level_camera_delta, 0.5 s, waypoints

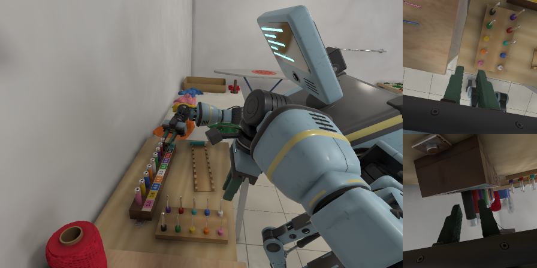R -143 496 888, -31 36 -88, 95 1 -32, 26. L 77 342 391, -26 97 1, 7 1 100, 21. Base. Camera 567, 2 45 89, 100 -4 0

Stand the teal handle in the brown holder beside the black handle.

R551493540550451539500 L500500500 B500500500
